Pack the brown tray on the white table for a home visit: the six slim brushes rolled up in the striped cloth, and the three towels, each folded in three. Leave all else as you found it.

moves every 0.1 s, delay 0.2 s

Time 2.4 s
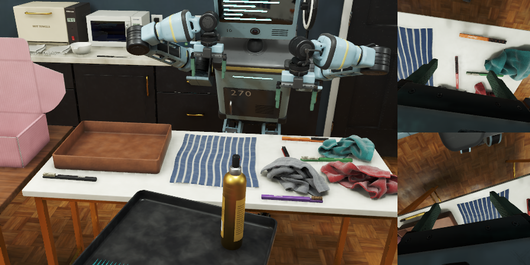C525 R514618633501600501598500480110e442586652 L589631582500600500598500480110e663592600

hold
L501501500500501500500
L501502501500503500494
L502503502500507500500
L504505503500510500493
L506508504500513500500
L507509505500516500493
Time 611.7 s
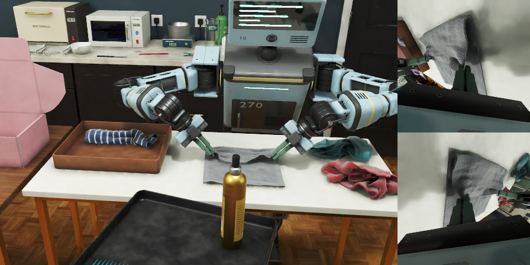C525 R515662552567574492571439536004e434629618 L566661546433573507561561450003e677614564

R500505499503503500500 L500505499503497499500
R500504499502502500500 L500503499502498499500
L500501499
hold
hold
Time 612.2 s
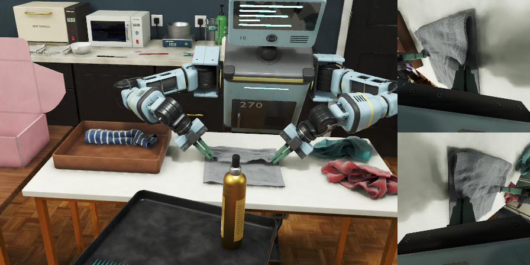C525 R515665551567574492573437526004e434630618 L566664545434574507566563459003e676613564

hold
hold
R500500501 L500500501
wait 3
R499500500
L501500500
R498501500 L502501500
R497502500501500500510 L503502500500500500510
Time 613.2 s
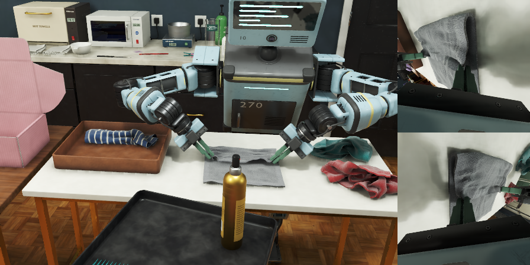C525 R515665551567574492573437527004e434630618 L566664545434574507566563458003e676613564

R497501500501500500504 L503501500500500500506
R499500501500500500504 L501500500500500500509
R501499501 L499499501
R502499501500500500514 L498498501500500500513
R503498501 L498498501
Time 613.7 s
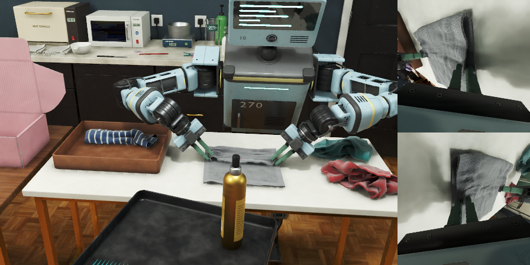C525 R514665551567574493573437526017e434630619 L567664545434574507566563458017e677614564

R503498501500500500504 L498498501500500500504
R501497501 L499498502
R498497501 L501497501
R495498501 L505497500
R492498501 L509498499
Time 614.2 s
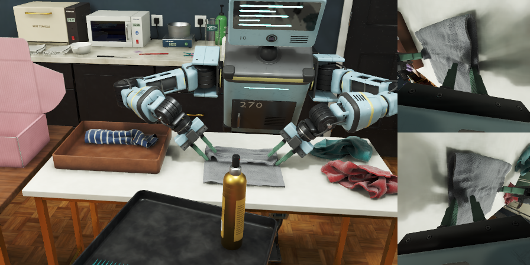C525 R515664552567574493573437526028e434630618 L566663546434574507566563458028e676613564

R490498501 L511498499
R490498502 L510498500
R490498502 L510498500
R489497501 L510498499
R491494501 L509495499
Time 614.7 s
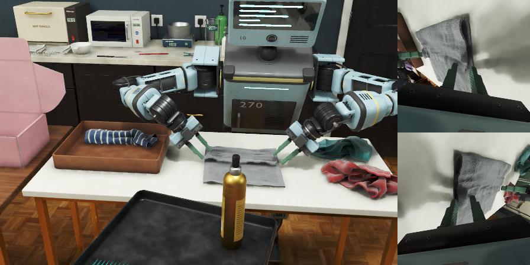C525 R510663553567574493573437526028e433629621 L571662546433574507566563458028e680613566

R493491501 L508491499
R494488500 L506487499
R495486500 L504486499
R497488501 L503488500
R498492501 L502491500e502494502
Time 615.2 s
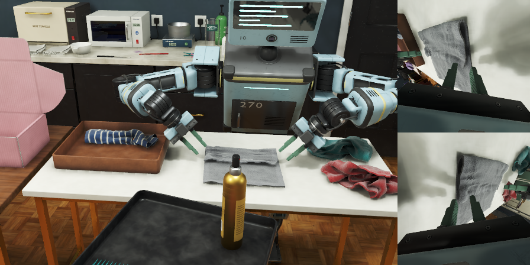C525 R506658553567574493573437526028e432628623 L575657545433574507566563458028e684613569

R499496500 Le501496501
Re499496501
L500500500
hold
hold
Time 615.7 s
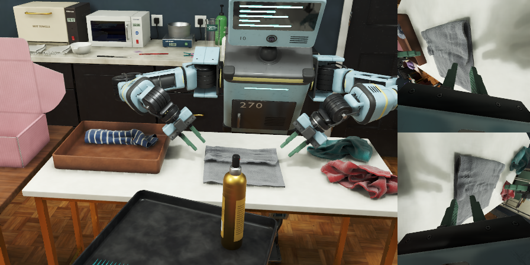C525 R505655553567574493573437526028e431626624 L576654545434574507566563458028e685611569

R500500499499499501500 L500500498499501499500
R500500497499496503500 L499500497498504498500
R501500495498493504500 L498500495497507497500
R501501492497490506500 L498501493496510495500
R501501490496487508500 L498500491495513493500
R501500489495485509500 L497500490494515492500
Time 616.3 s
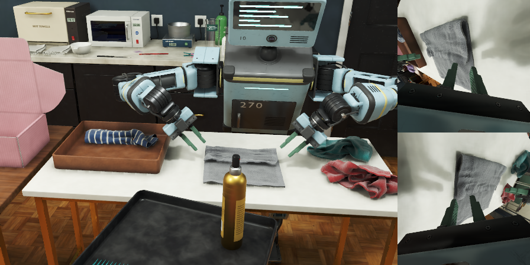C525 R505655552565576495573440531028e432626621 L576654544436576509565560453028e683611568

R501500489495485509500 L497500489493515492500
R501500489495485509500 L497500489493515492500e479492490
R501501489494485510500 L497500489493516492500e476489490
R501501488494485510503 L497501488493516492503
R501500487495484509500 L497500488493515492500
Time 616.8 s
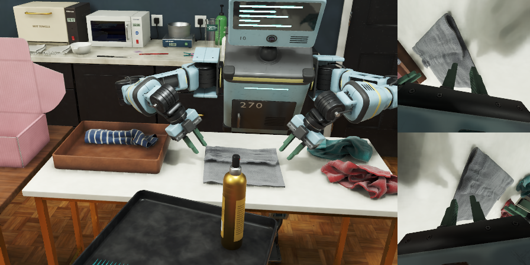C525 R506655546552585504570455555028e438625608 L574654539450586515556545430028e672608562

R501500487495484509500 L497500488493515492500
R500500488495485510500 L497500488493515492500
R500500488495485510500 L498500488493515492500
R501499487495484509500 L498500488493516492500
R501499487494484509500 L497500487493516491500
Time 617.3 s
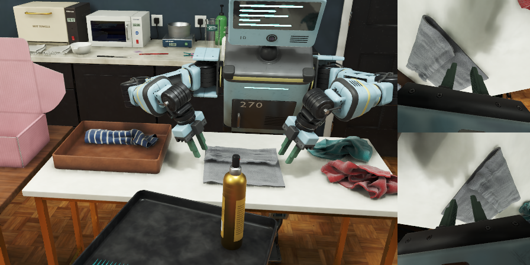C525 R506656540534594508556473578031e446623597 L572655532468594515538527411031e659604558

R500500487494485509500 L497499487493515491500
R500500487495485510500 L497499487493515492500
R501500487495485510500 L497499487493515492500e479492499
R501499486495485509500 L497500487494515492500e480493500
R501501486495487508500 L496501487494513493500e480496499
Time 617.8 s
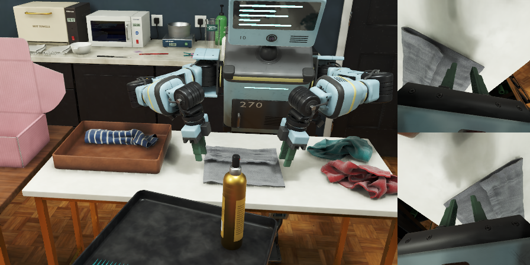C525 R506656533515599506534489593031e453620589 L571654525486599509513511401031e647602556

R502504486496489507500 L495503487495511495500e483500499
R503507486497492505500e510497492 L494507487496508496500e484502499
R504510485498496503500e510499492 L494510487498505497500e484504498
R505511485499498501500e510501493 L492511487499502499500
R506514486 L492514487
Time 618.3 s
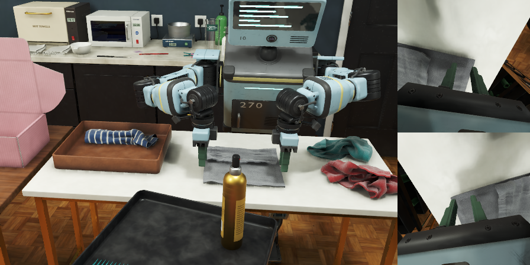C525 R507657525501600501513499599031e460618584 L568656518499600501491501400031e637600555

R505512487 L493513488
R505510489 L494511491
R503507493 L495507494
R502505496 L497505496
L498502498
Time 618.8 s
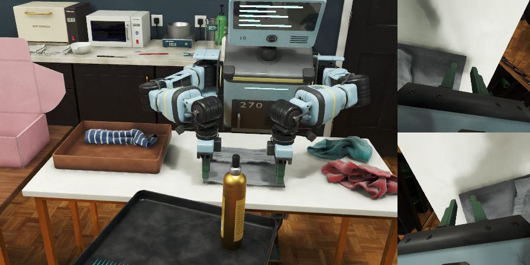C525 R510663518500600500511500599031e465619580 L564662512500600500489500401031e629605555

R500501499
hold
hold
R501501500 L501501500
R502503500 L501503501
R503505500 L502506503
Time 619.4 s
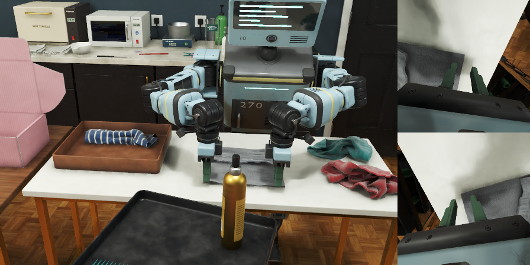C525 R510665517500600500511500599031e466620579 L563664511500600500489500401031e627606555

R503507500 L502507504
R503507499 L502507503
R503507499 L502507503
R502506500 L501507502
R501505500 L501505501
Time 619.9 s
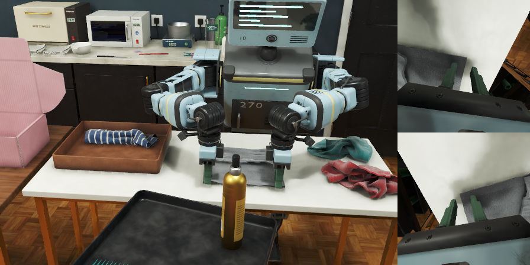C525 R512667517500600500511500599031e467621579 L564666512500600500489500401031e629607554

R500504500 L500503500
R500503500500500500494 L500503500500500500494
R500502501 L500503501
R500502503500500500494 L500502502500500500494
R500502503500500500494 L500502503
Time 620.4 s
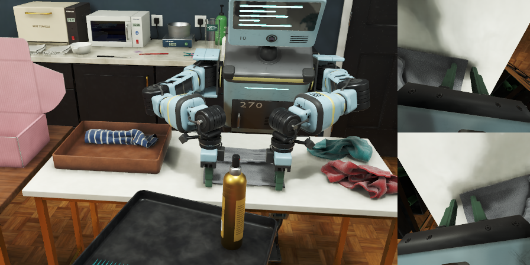C525 R512670516500600500511500599027e467622579 L565669513500600500489500401025e630608554

R500502502499501500494 L500502502498500500495
R500501502494501501500 L500501502493500500500
R500500503487500501496 L500500502487500501496e514488501
R500499504484500501500 L500500503484500502500
R499499503484500502497 L500499503484500502497
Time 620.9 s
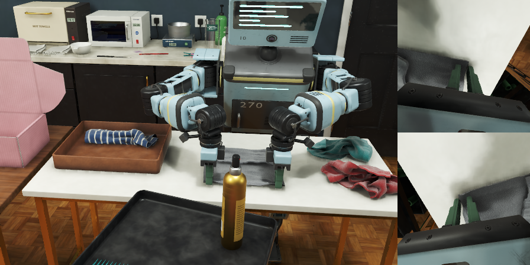C525 R512669518499600496512504599015e465623580 L565668514499600496489496401015e632607554

R499500503485500502500 L500500503485500502500
R500500503486500501497 L500500503486501501497
R500501503490500501500 L500500503490501501500
R500501502494500501500e494498505 L501501502494500501500
R500502501 L501502501497500500497
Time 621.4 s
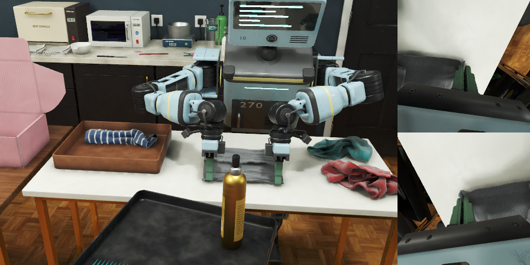C525 R512668519497595468511532594003e456624587 L565668515496595468490468406003e640601555

R500502501500500500497
hold
L501502500501500500504
R500502500500500500504
hold
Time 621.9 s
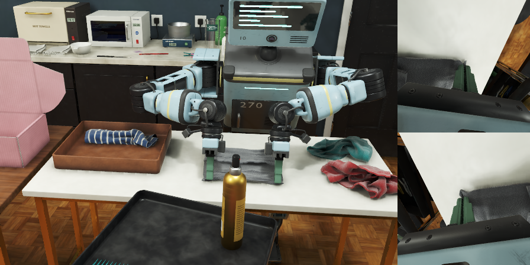C525 R512669520496593463511538592002e454624588 L565668516495592462490462408002e641600556

L500502500500500499500
R500502500501500500500
hold
hold
R500500501 L500500501
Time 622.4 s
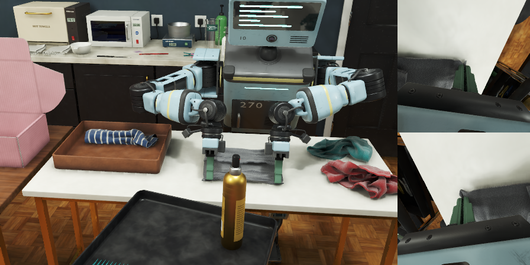C525 R512669520496593462511538592003e454624588 L565668516495593462490462408003e641600556

R500497502 L500497502
R500493504 L500493504e500492502
R500489506 L500489504
R499485507 L500485506
R499484508 L500484507
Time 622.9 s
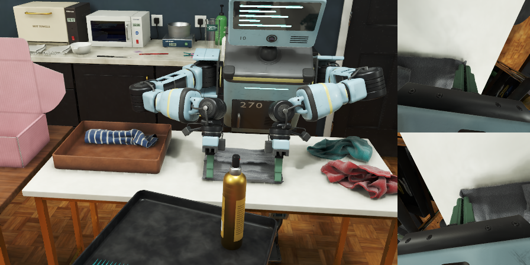C525 R513667521496593463510537592003e454623588 L565666517495593463490462408003e641599556

R500484510 L500483509
R501484512 L501483511
R501484513 L501484513
R501484515 L501484514
R502486516 L502486516
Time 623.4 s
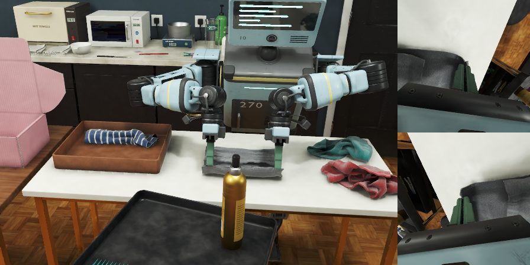C525 R513658526496593463511538592003e452619590 L565657522495593463489462408003e643594557

R502488518 L502488517501500500500e504488505
R502490519501500500500 L501489518
R501491519 L501491519
R502493520501500500500 L502493520501500500500
R502495520501500500500 L502496521
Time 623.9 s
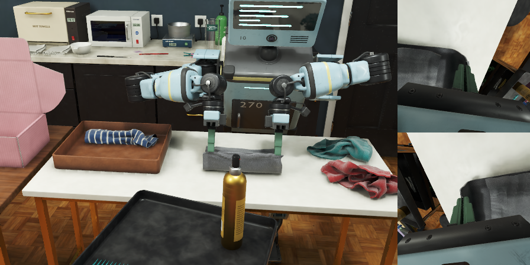C525 R514651536496593463510537592003e450616592 L566650531495593463490463408003e645588560

R503498520e496494505 L502498521501499500500
R502501521501500500500 L502500521
R502503521502500500500 L502502520502500500500
R502505520 L502504520e500496502
R502507519 L502507519
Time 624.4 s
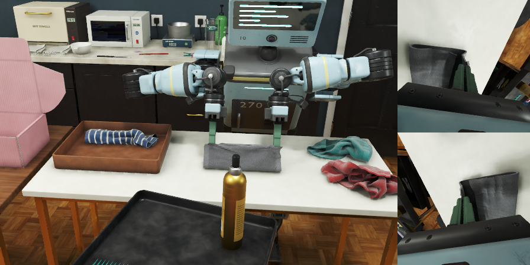C525 R515649547496593464511536593003e448614595 L568648542496593464490464407003e646586561

R502508519501500500500 L501508519501500500500
R502509517 L501509517
R502510515502500500500 L501510516501500499500
R501511514 L501511515
R501511514 L501512513502501500500
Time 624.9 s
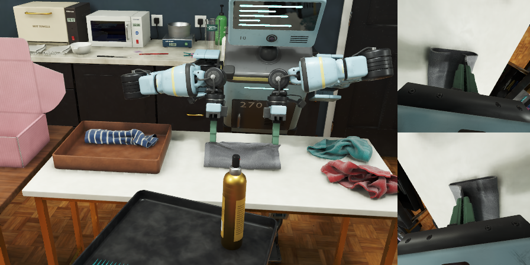C525 R516653557496594466511534593003e446615597 L569652552496594466490466407003e646585561

R502511512501500499500 L501512511
R502511510 L502511510501500500500
R501511508501500500500 L501510509
R500510507501500500500 L500510508501500500500e497501499
R500509506 L500509506
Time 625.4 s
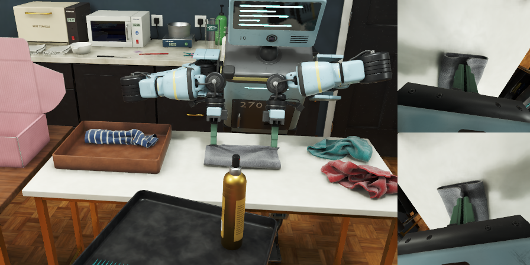C525 R517659563497595468511532594003e444618599 L570658559496595468490468406003e645587560

R500508505501500500500 L501507504501500500500
R500505503 L501506503
R500503502 L500504502
hold
L500500501
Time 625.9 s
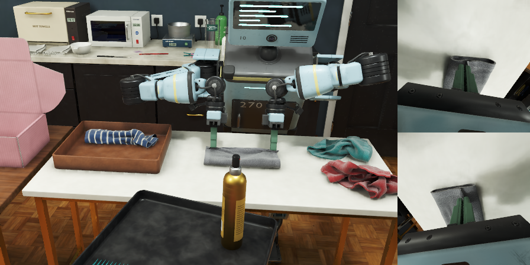C525 R517663566497595469511531594003e444621599 L570662561496595469490469405003e644588560

hold
hold
R501500501501500500500 L500500501501500500500
R501500503502500500500 L500500502
R500500504502500500500 L500500504502500499500
R500501505503500500500 L501500506503500499500
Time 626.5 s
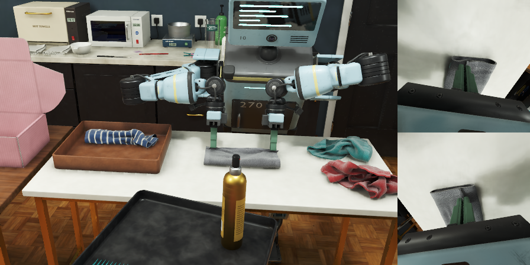C525 R517663566497595470511530595003e444621599 L570663562496595470490469405003e644589559

R500501506503500500500 L501500506504500500500
R501500506503500499500 L501501506504500500500
R501500506503500499500 L500501506503500500500
R500501506504500500510 L500500506503500500510
R500500506503500500500 L501500506503500500500
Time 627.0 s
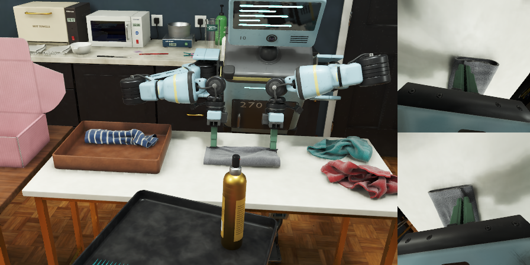C525 R517664569497597474511526596003e444621599 L570663564497597475490475404003e644589559

R501499506503500500516 L501500505503500499512
R501500505503500500500 L500500505503500499500
R501500504503500500508 L500499505503500500507
R501500504503500499500 L500499504503500500500
R501498503503500499505 L501499503503500500506
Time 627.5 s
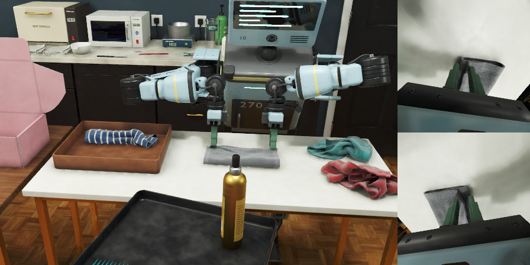C525 R518664572498598480511520597022e444621599 L570663567498598480489480403022e644590559

R500497502504500500500 L500497502504500500500
R500494501504500500505 L500495501505500500504
R500492500505500499500 L500492500505500499500
R500491499505500499504 L500490499505500499505
R499490498505500500500e501492498 L500490498505500499500
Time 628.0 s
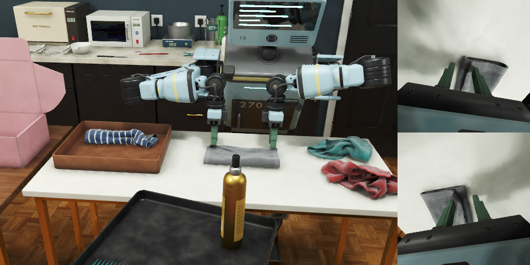C525 R518662574499599486511514598040e445620598 L571661569498599487489487401039e646591559

R500490499505500500500 L500491498505500500500e503496502
R500492499504500500500 L500492499504500500500e502496502
R500495499503500499500 L500494499
R500497499 L500498500501500500500
R500499500500500500503 L500499500501500500503
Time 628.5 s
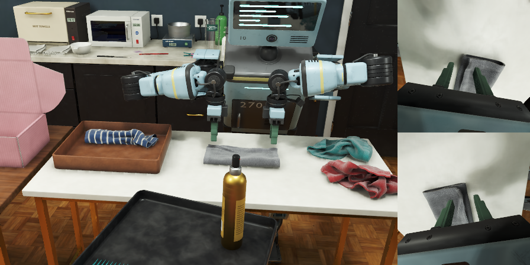C525 R518657573499600495511505599044e446617597 L571656568499600496489495401044e647590559

hold
hold
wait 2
R501502499 L498502500499500500500
R503504499499500500504 L494505499499500500504
R505507498 L491507498498500500500
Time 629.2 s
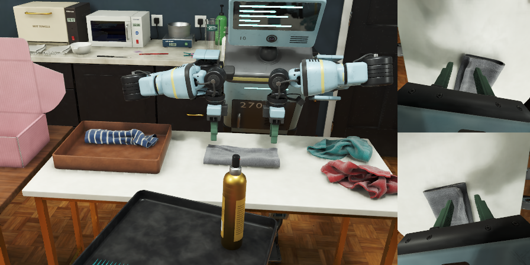C525 R518657573500600496511504599047e446617597 L570655568499600497489497401047e647590559

R507509497498500500504 L489509498498500500504
R508510497497500500500 L488509498498500500500
R507509498 L487509498497500500500
R505509498498500501500 L490509498
R504509498498500501500 L493510499498500500500
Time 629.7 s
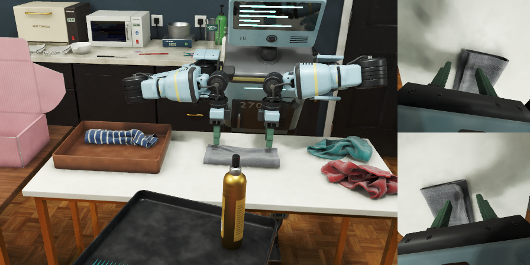C525 R521660572500600493511507599055e447619595 L566659568499600494489494401055e641591558

R503510499498500500500 L497510500498500501500
R501510500498500500500 L499510500498500501500
R500509500498500500500 L500509500498500500500
R500509500498500500500 L500509500498500500500
R499508500498500500500 L500508500498500500500
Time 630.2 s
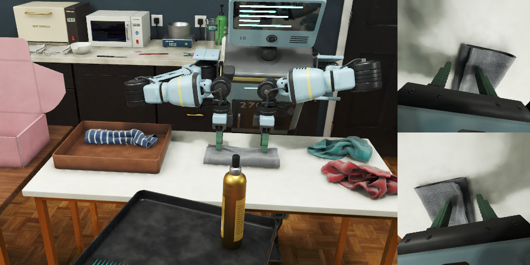C525 R523666571499599490511510599055e449621594 L563665567498599490489490401055e637593557

R499506499499500500494 L500506500499500500494
R500503498499500500500 L500503498499500500500
R500502497499500500494 L500502497499500500494
R499502496499500500500 L500501496498500500500e500496501
R499502496499500500494 L500501496499500500494
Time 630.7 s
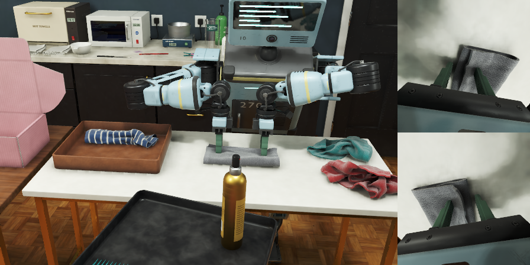C525 R523669571499599487511513598049e448623594 L562668567498599487489487401048e636594557

R499501496501500500500 L499501495501500500500
R500500496504500500494 L499500496504500500494
R500500496508500499500 L500499496508500499500
R500500497513500499494 L500500496513500499494
R499499496516500499500 L500499496516500499500
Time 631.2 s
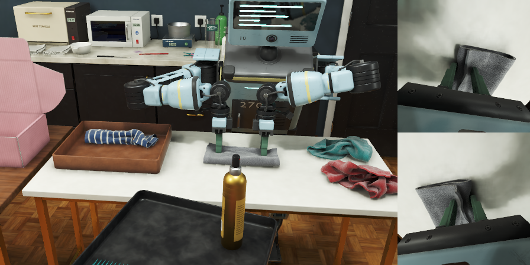C525 R522668569499599487511513599031e448623594 L562668565498599487489487401033e637594557

R499499496517500498494e506498494 L500499496516500498494
R500499496516500498500 L500499496516500498500
R500498496516500498494 L500499496517500498494
R499499496516500499500 L501500496516500499500
R499500496515500499495 L500501497515500499494e496510498
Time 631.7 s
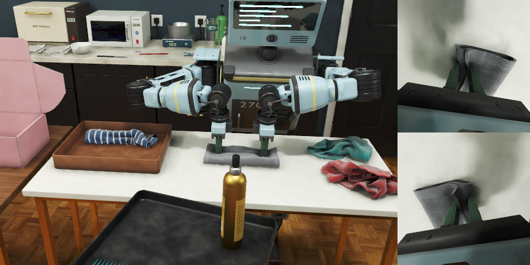C525 R522667567502599513511486598019e451623591 L562666563501599513489513401021e638601555

R499500497512500499500 L500500497512500499500
R499500498508500499496e504496496 L500500497508500498497
R500501498504500500500 L500501498504500499500
R499500499502500500500e501492499 L501501499501500500497
hold
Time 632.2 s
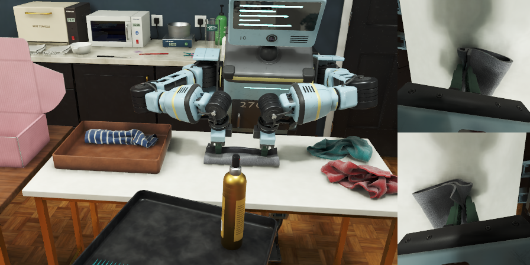C525 R522666565504593536510464593012e455623587 L562665561503593536490536407008e636606554

R500501500500500500496
hold
hold
R499499500499499500500 L500499500499499499500
R499497500497498500500 L500497500497498499500
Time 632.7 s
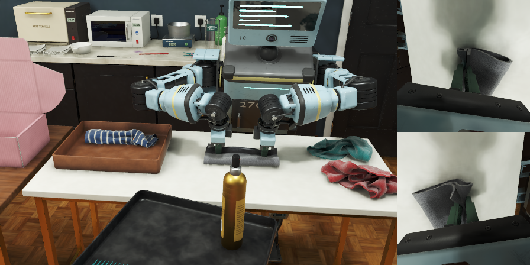C525 R522666565504593537510463592011e455621587 L562665561503593537490537408007e636607554

R500494500497498499500 L500494500496498499500
R500490499497498499500 L501490499496498499500
R500486497496497499497 L501486498496497499500
R500483494495496500500 L501483496495496499500
R500481489494496500500 L501480493494496499500
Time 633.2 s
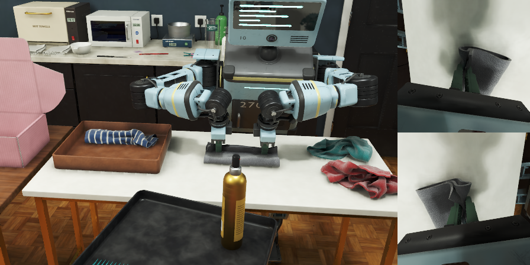C525 R522664565504594533507467594011e455620588 L562663561504595532493533406007e636604555

R501479485493496499500 L501479490494496499500
R501478482493495498500e504482498 L502478488493495499500
R501476479492495499497e504476499 L502476487492494498500
R502475476491494499500e506477498 L502474485491494498500
R502475474491494499500e507481497 L502474484491494498500
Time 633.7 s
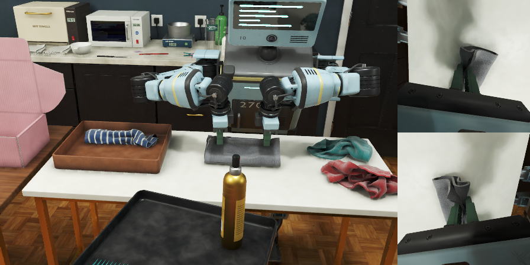C525 R522653558504597522499478597011e456614587 L562653557503597522501522403007e637596556

R502475472491494499500e507487497 L502475483491494499500
R502474471490494499500 L502475482490494498500
R502475470490493498500 L502476481490493498500
R503476469489493498500 L501476481490493498500e495481509
R503477469489494499500 L501477481490493498500
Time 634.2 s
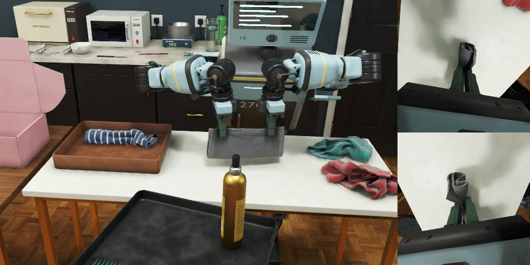C525 R523640544504600507488494599011e461604585 L563639548504600506512506401007e637586560

R503479470489494499500 L501479481490493498500
R503481470490494498500 L501481481490494498500
R503483471490494498500 L501483481490494498500
R503486473490494499500e507493498 L501486482490494498500
R503489475490494499500e506494498 L501489484491494499500
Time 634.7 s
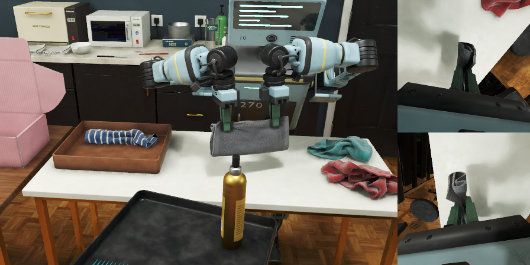C525 R525628527508599489476512596011e466600582 L563627538507599489524488404007e634578564

R503492477491494499500e505497498 L500492486491494499500
R503495479492495499500 L500495487491495499500
R502498483492495499500 L500498489493495498500e496502499
R502499486493496498500 L500499491493495498500e496504497
R501500490494496499500 L500501494494496499500
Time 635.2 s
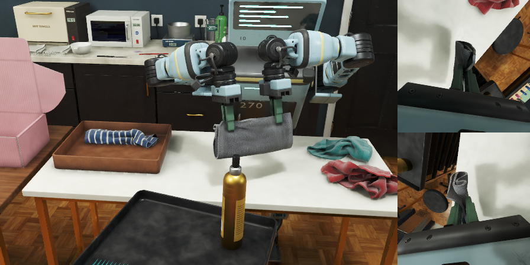C525 R526623514512596475467528590011e470598580 L563622529511596474533472410007e631575566

R500500494495497499500 L500500496495497499500
hold
R500500499498499500500 L500500500498499500500
hold
hold
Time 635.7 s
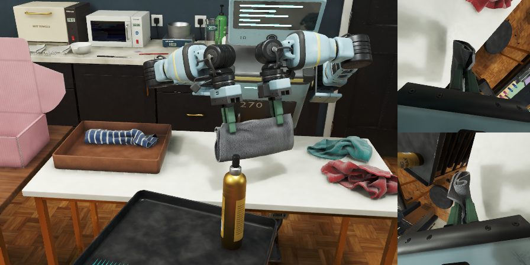C525 R527622510516593467462537585011e469599581 L563621526515593466538463415007e629575566

hold
B500499499
B501496493
B502491482
B504484469
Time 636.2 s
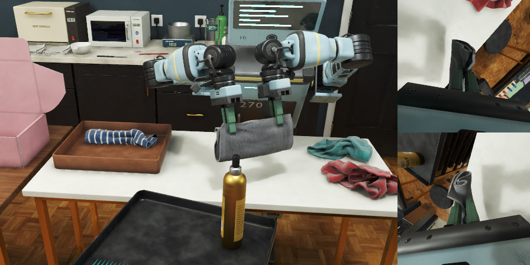C525 R527623510515593466462537584011e469599581 L563622526515593466539462416007e629575566

B505478458
B505473449
B506469442
B506466437
B506465434
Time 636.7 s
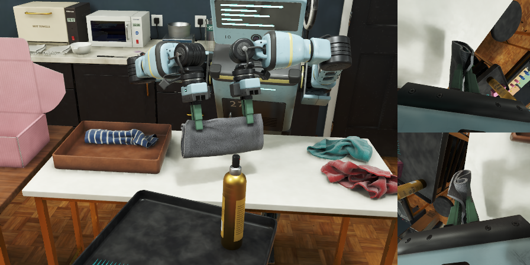C525 R498623516511593464472537589011e449599594 L537622528510593464528463412007e607575559

B506465433
R500499501500501500500 B506466435
B506468439
B506471446
R501500500 B505476454
